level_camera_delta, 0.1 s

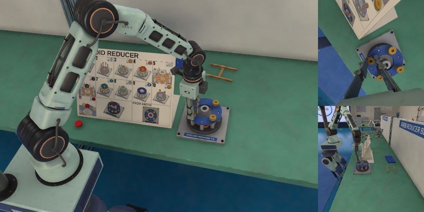R 55 920 805, 0 100 0, 45 0 89, 24. Base. Camera 1024, -6 74 67, 100 8 0

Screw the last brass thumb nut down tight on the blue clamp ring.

R500500500500560500494 B500500500
